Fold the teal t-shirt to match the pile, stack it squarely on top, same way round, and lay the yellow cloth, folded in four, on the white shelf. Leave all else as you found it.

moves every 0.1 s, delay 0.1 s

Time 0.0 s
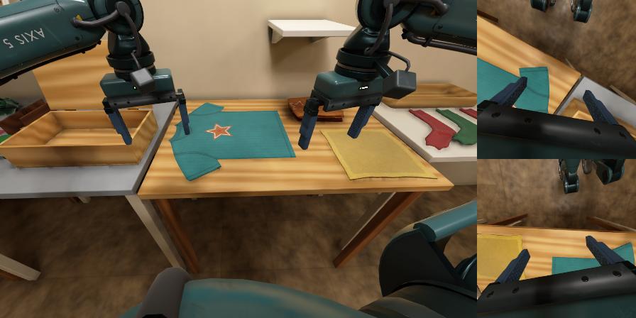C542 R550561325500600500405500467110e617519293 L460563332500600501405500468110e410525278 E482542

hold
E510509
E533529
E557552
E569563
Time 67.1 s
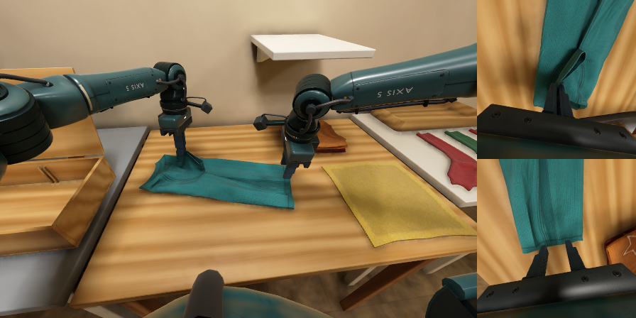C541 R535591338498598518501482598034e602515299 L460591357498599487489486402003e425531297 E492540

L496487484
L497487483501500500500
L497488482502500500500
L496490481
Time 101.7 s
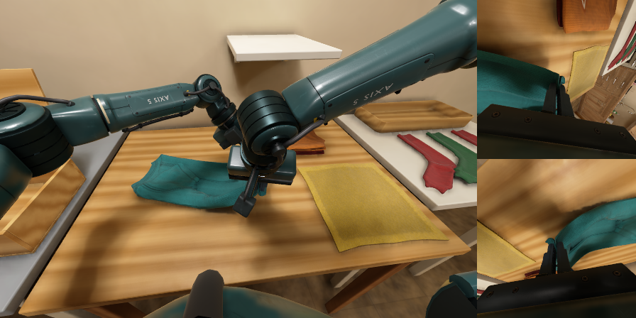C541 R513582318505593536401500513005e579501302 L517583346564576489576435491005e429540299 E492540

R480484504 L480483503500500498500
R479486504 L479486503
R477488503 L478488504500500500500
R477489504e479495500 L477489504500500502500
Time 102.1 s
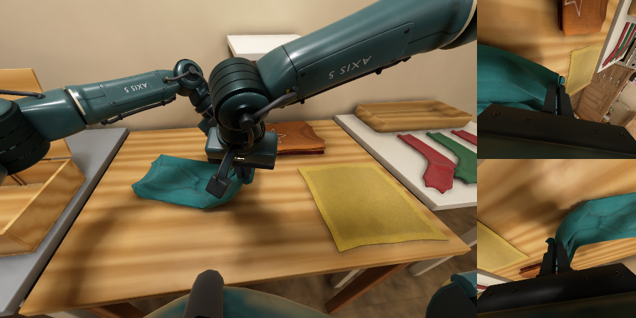C541 R504575319505593536401500513005e572499302 L508575348565575489575434491005e423537297 E492540

R476490504e478495500 L475490505500500502500
R475491504e478498501 L475491505500500502500
R474493505e477500501 L474492505500500502500
R473494505500500501500 L474494504500500502500
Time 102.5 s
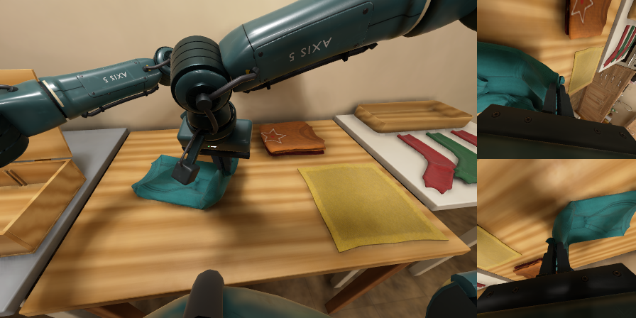C541 R494571321505593536401500513005e562498302 L497571349563577489577437491005e418535295 E492540

R474496504 L474496504500500503500
R474499504 L475499505501500503500
R474502505500500501500 L474502505501500503500
R473504505501500502500 L473505504500500503500
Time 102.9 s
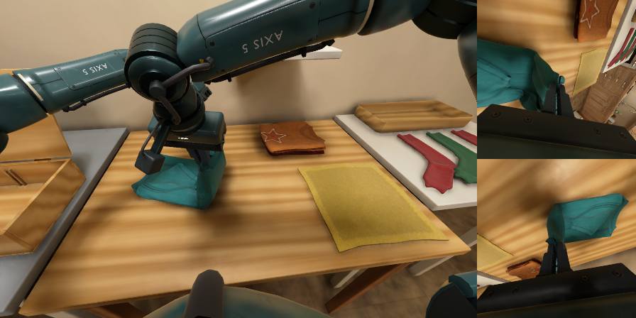C541 R482570322504593535401500513005e552499303 L486570351559580490579440490005e414534293 E492540

R473506504501499503500 L473506505500500504500
R474507504 L474507505500501504500
R475508505500500502500 L474508504501500504500
R475509505500500502500 L475510504501500504500
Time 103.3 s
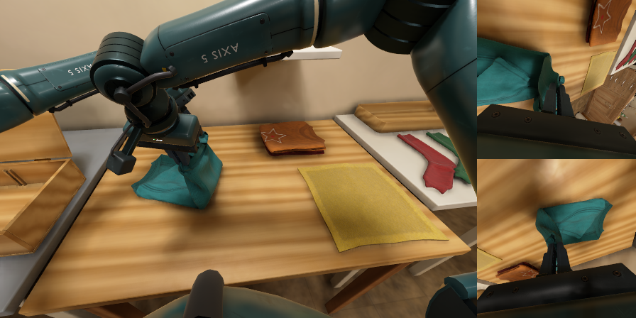C541 R471573324501593536401497512005e542503303 L475572353555583490582444490005e411534291 E492540

R476510504501499502500 L477510504501500504500
R478512503501499502500 L478512504500500504500
R480515503500499503500e483509499 L479514503500500504500
R481517503500500503500 L480517503501500504500e496501499
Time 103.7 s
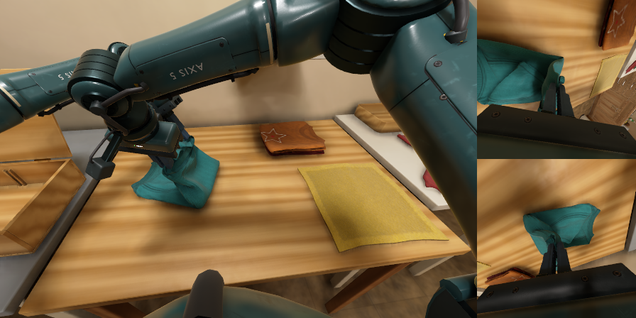C540 R461578326498593536401494511005e534508303 L464577355550586490586449490005e409536290 E492540

R483517503501500503500 L484517503501500504500
R486516502 L486516503501500503500
R490513502 L489514502500500503500
R493510501500499501500 L493510501
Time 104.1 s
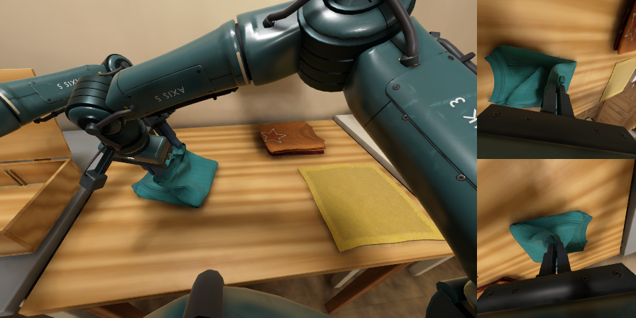C541 R454585327495593537401491511005e528512303 L457584356546589491588454489005e408537290 E492540

R497505501 L497505500
R499501500500500501500
hold
hold
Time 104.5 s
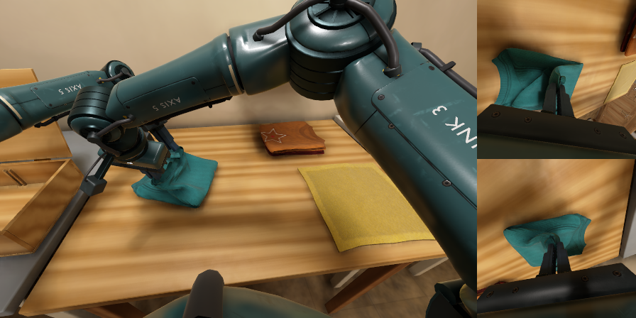C541 R452587327494593537401489511005e528513303 L456586356545589491588455489005e407538290 E492540

hold
hold
L500499501
R500500501
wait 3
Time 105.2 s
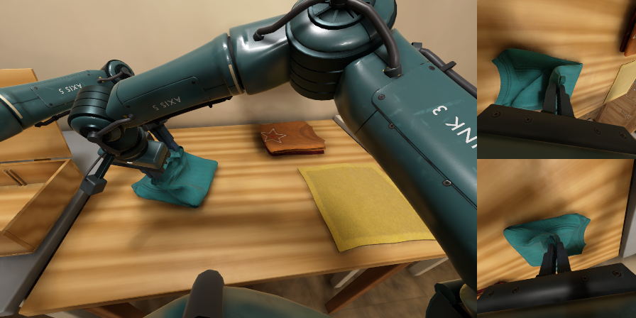C541 R452586327494593537401489511005e528513303 L456586356545589491588455489005e408538290 E492540

R498501501 L498502501
R495504502 L496505503500500501500
R493507503500500501500 L494508504500501501500
R492509504500500502500 L492509504500501502500
R491509505500501502500 L492510504
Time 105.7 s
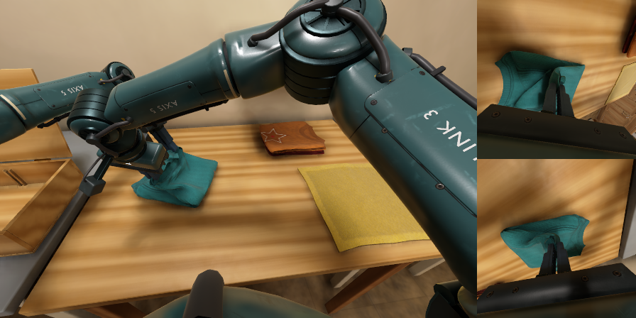C541 R450589328493593537401488511005e526516303 L454588357544589491589455489005e409539291 E492540

R492510505 L493511505
R492511504500500502500 L493512504500501501500
R493511503 L493511503500501502500
R494511502500500502500 L494511503
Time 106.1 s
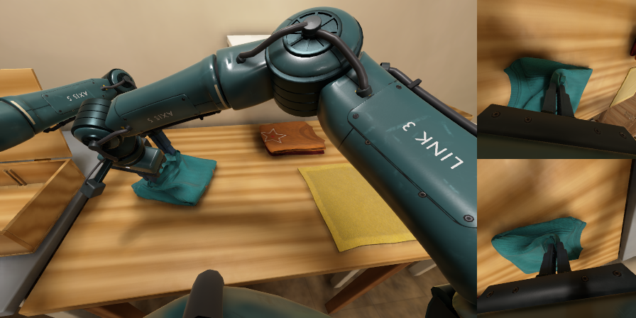C541 R447593330491593537402486512005e523520304 L451593359542590490589457488005e410541292 E492540

R494511503 L494512503501500502500
R495511503499500501500 L495511502
R496510502499500501500 L496509502
R497508501 L497507502500501500500
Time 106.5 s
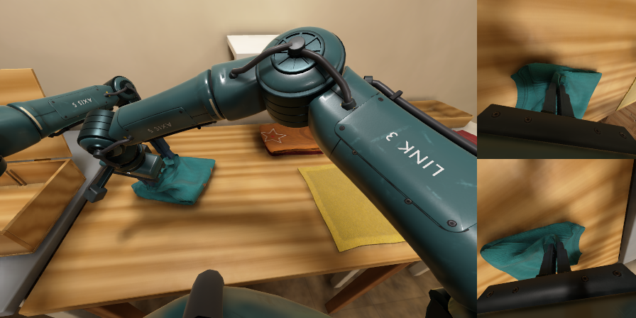C541 R444598331490593536402484512005e521524304 L449598360540591491590459487005e410543292 E492540

R498506500500500501500e500508503 L499505501
hold
hold
hold
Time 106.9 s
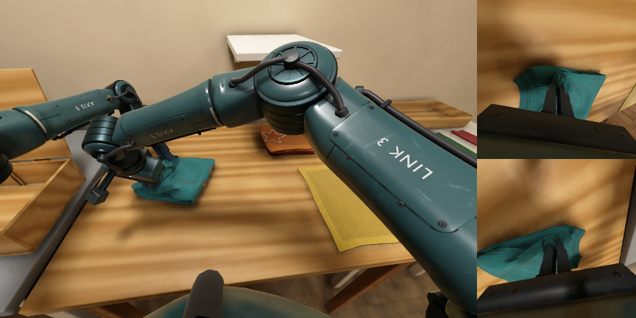C540 R443600331489593536402484512005e521526305 L448599360540591490590459487005e411544293 E492540

hold
hold
R500500500500500500505 L500500500501500504510
R500500501500500500515 L499500500501500507515
R500499501 L499499500501500508500
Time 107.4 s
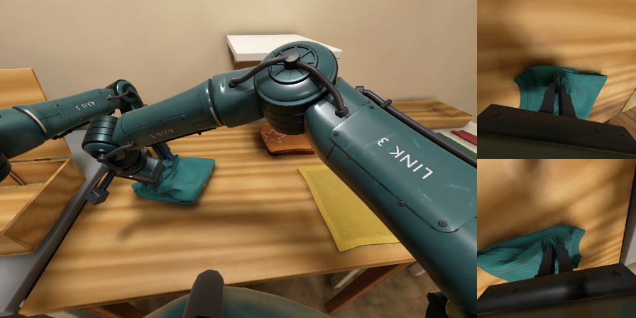C540 R443599331489593536402484512017e521526305 L448599360536593491592463486018e411543293 E492540

R499499500500501500513 L500499500501500507512
R499498500 L500499500501500507500
R500499500500500501511 L500500500501500508511
R500499501 L499499500501500508500
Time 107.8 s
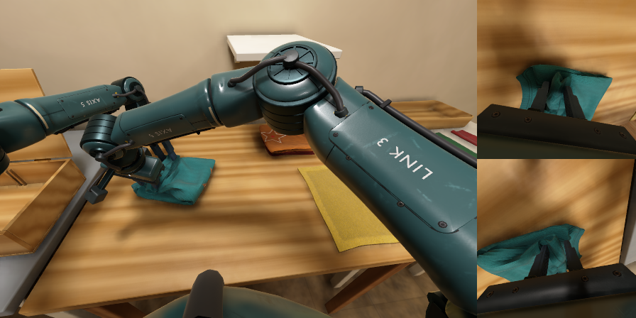C540 R443599331489593536402483512038e521525305 L448599360525597492596474486039e413540293 E492540

R500499501500500501511 L500499500501500507511
R499499500 L499499500501501507500
R500499500500500500511 L499499500501501507512
R500499500 L500499500501500507500
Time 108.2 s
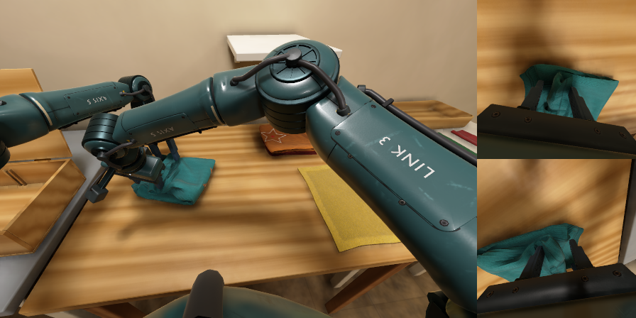C541 R443599331488593536402482512058e522525305 L448599360514599493598485485059e414538294 E492540

R500498500500500500512 L500500500501500508511
L500499500501500508500
R500499500 L500498500501500507500
L499499500
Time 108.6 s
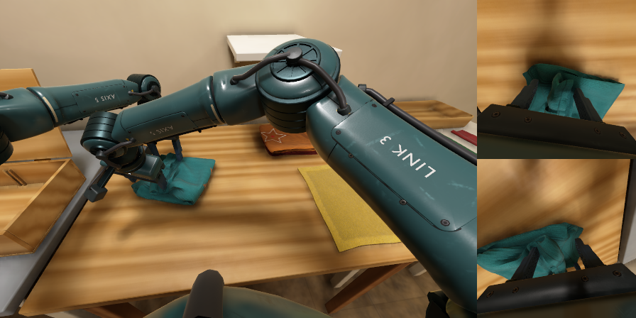C541 R443598331488593536402482512070e522525305 L448598360503600495599496485070e417535295 E492540

hold
hold
hold
R499500501500500501500 L501503499500500501500
R498500501500499502497 L501506498500500502497
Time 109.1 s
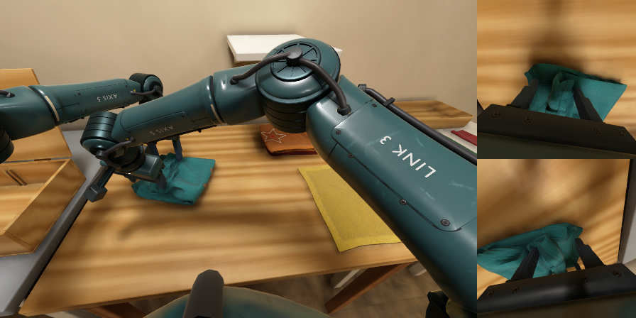C541 R443598332488593536402482512070e522525305 L447598360502600495599497485070e417535295 E492540

R496499501500499503500 L500507498500500502500
R494499501500499505495 L498504499500500502496
R492499501501499506500 L494502501
R490499501501499506495 L490500502500500500495
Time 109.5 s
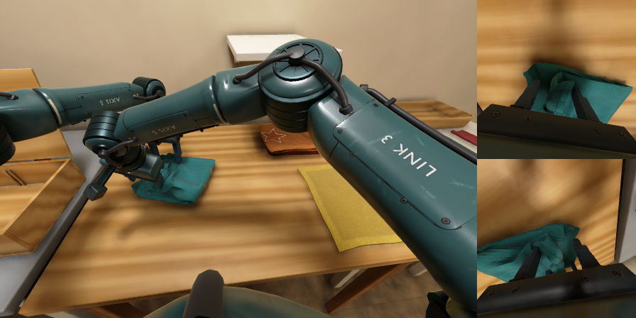C540 R441598332482592536403476511062e523525306 L447601360499600495599500485063e417536295 E492540

R488499502501499505500 L485500503500500500500
R487499502501499505494 L484500503500500500494
R487499502501499506500 L484500503
R487499502501499507492 L485499502500500500492
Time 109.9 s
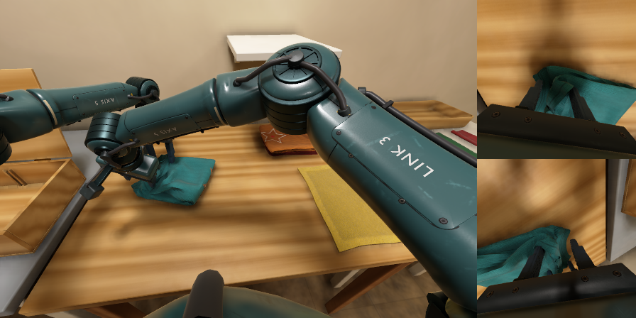C541 R436597333474589537405469509051e522527306 L441601361499600495599500485052e415536294 E492540

R487499503501499506500 L486498502
R486499503501499506492 L486498503500500500492
R487500502501499506500 L487499503
R490500501501499506500 L489499502
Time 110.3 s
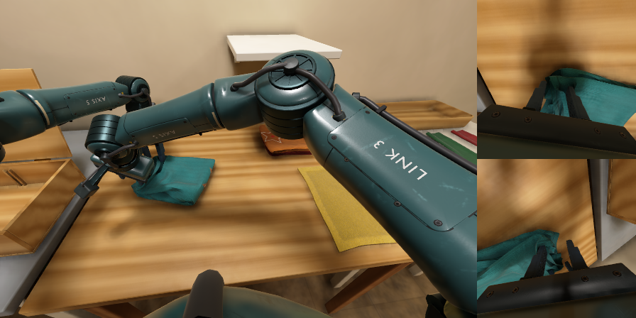C541 R430597334465586537409460508035e521529306 L435600362499600495599500485036e414537293 E492540

R494498501501499504500 L492497501500501500500
R498497501 L495495502500502500500
R499494500 L496492502500502500500
R500492499 L497490501500502500500
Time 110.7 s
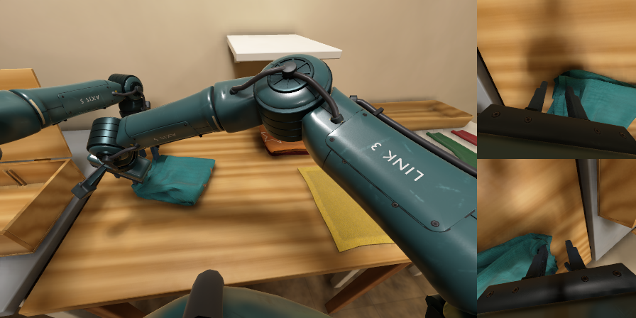C541 R428596334461584538411456506035e521528306 L432598362499600495599500483036e414536293 E492540

R500489499 L497487501500502500500
R500488498 L498486501500502500500
R500488498 L499486501500502500500
R500488498 L499487500500502500500
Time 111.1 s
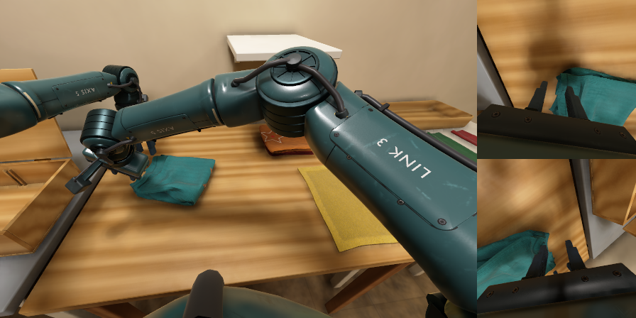C541 R428590333461584538411455506035e522526305 L430592363499600495598500480036e414534293 E492540

R500490498 L499490500
R500493498 L500493500
hold
L500499500
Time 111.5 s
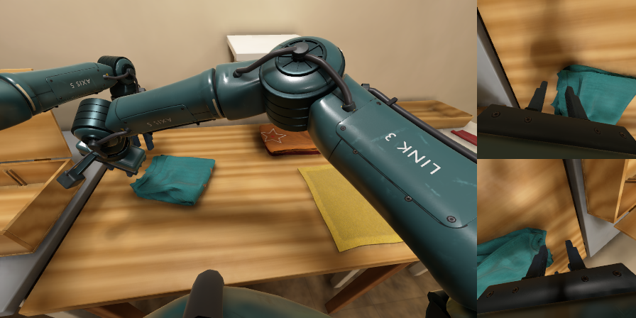C541 R428587332461584538411456506035e522524305 L430589363499600495598500479036e414532293 E492540

hold
hold
R509499500 L498498498500503500500
R518498501499501498504 L496496496501507500503
R529496504499502497500 L495493492501511499500
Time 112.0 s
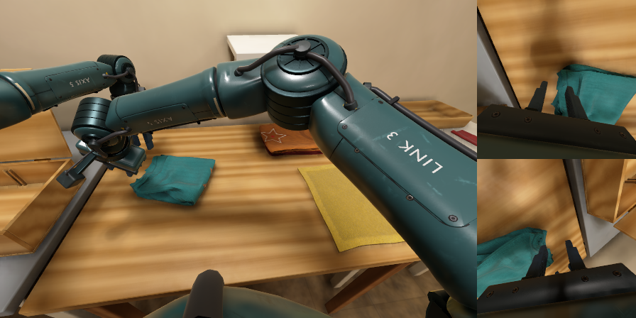C541 R430587332461584538410456507035e526523306 L429588362499600495597500476036e412532292 E492540

R535497503499503496505 L493491489501513499500e484490489
R538498504499503495500 L492491488502514499500
R536498504499503495500 L493491487502514499500
R533499504499503495500 L495493486501514499500
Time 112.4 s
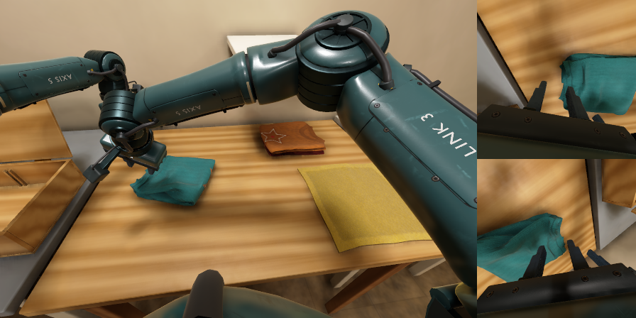C540 R445586334468587538408462511042e536518309 L427585358499600498591500458039e405528286 E492540

R530500503499503495504 L496493485501514500504
R526501502499503495500e513491499 L498494484501514500500
R523501503499502496500 L499496483501514499500
R520501503500501496500 L500497482501514499500
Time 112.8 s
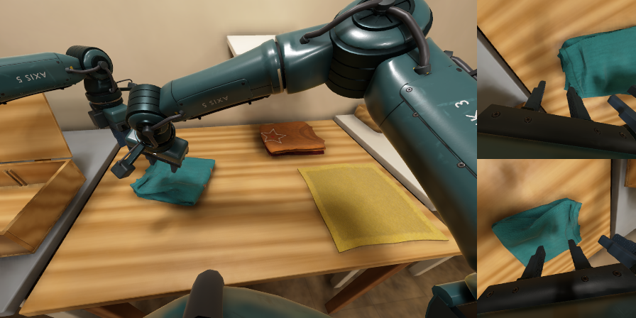C541 R457586336476589538406468515046e543514310 L426582351499600500580500439043e398527280 E492540

R519503503500501497500 L500497481500514500500
R518504502499501497500 L501497480499514500500
R518505502499500497500 L501497479499514500504
R516507502 L502498477500514500500
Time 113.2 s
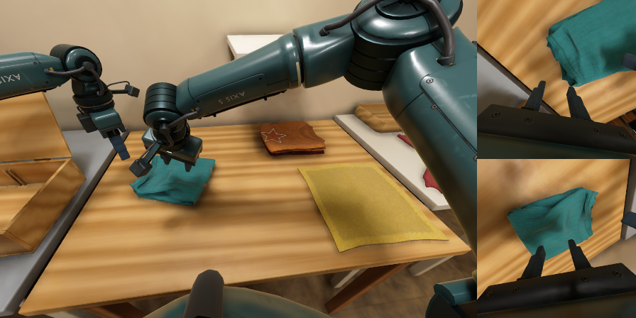C541 R466587337480590538405473516046e548513310 L426581342500600500565500424043e392526275 E492540

R515508503500500498500 L502498476500514500504
R515509503499501497500 L502498475500514499500e488497484
R513510502499501497500 L502498474499514499500
R511512502500500497500 L502498472499514500500
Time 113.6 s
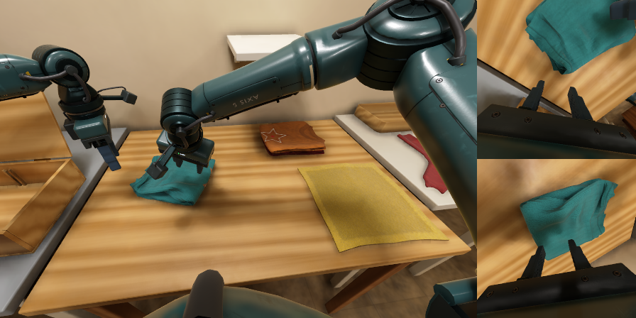C541 R473591338484591537404476517046e552514311 L427580330500600500545500411047e387525267 E492540

R509512502500500497500 L502498473500514500500
R507512502 L503499474500513500503
R504511501499501498500 L503500477499511500500
R502508501 L502500482499508500500
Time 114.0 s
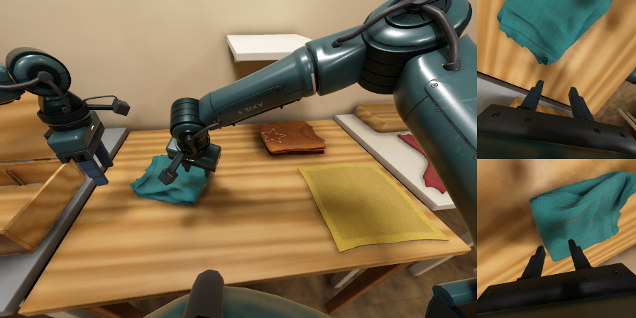C540 R476596339487592537404479517046e552516312 L428579320500600501529501404050e382526260 E492540

R501505501500500499500 L501500488500506500500
R501503501 L501500494500503500500
L500500498
hold
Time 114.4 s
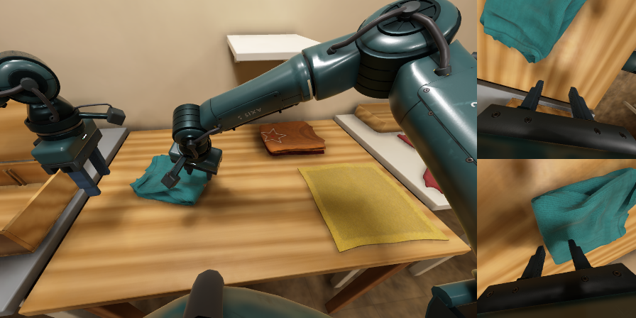C540 R476598340488592537403481517046e551516312 L429579316500600501521501402050e381527258 E492540

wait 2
R501501500
R503502500
R504503500
R503503500
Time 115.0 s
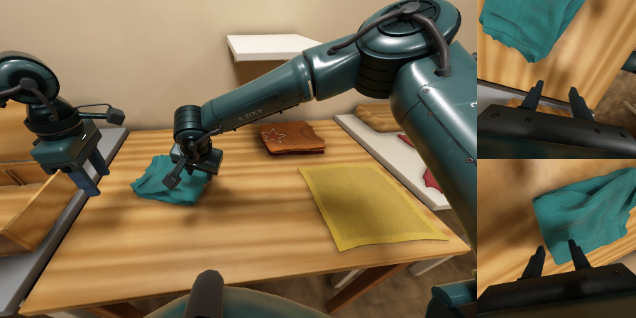C541 R477598340488592537403481517046e552517313 L429579316500600500522500402050e381527258 E492540

R502503501
R500503501
R500503501
R499503501
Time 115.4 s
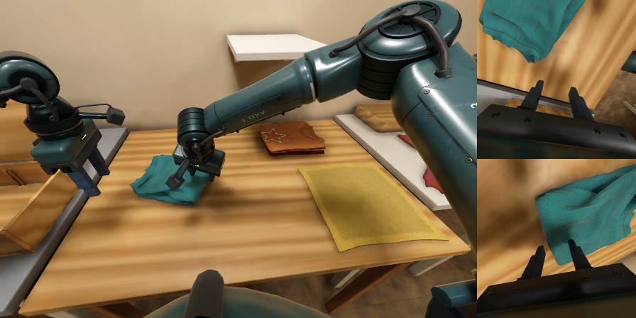C541 R478600340488592537403481517046e552517313 L429579316500600500522500402050e381527258 E492540

R500503501
R500503501
R500503501
R499502501
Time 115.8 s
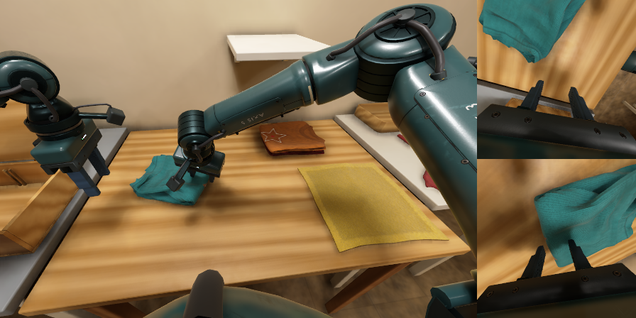C541 R478601340488592537403481517046e552518313 L429579316500600500522500402050e381527258 E492540

R499502501
R500503502
R500503502
R500503501
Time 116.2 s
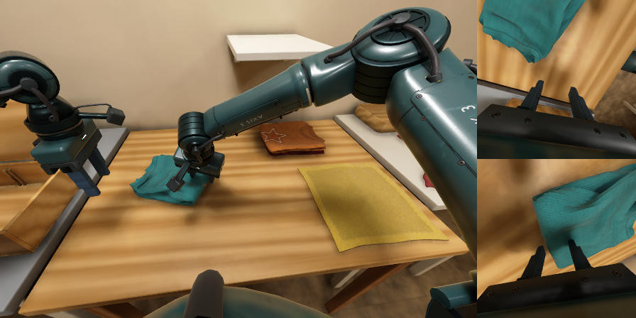C541 R477602341488592537403481517046e552519313 L429579316500600500522500402050e381527258 E492540

R500503500
R500503501
R500503501
R499503501
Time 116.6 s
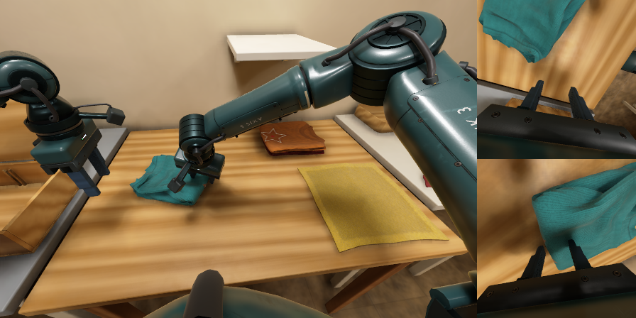C541 R477603341488592537403481517046e551520314 L429579316500600500522500402050e381527258 E492540

R499502501
R500502501
R500503501
R500503501
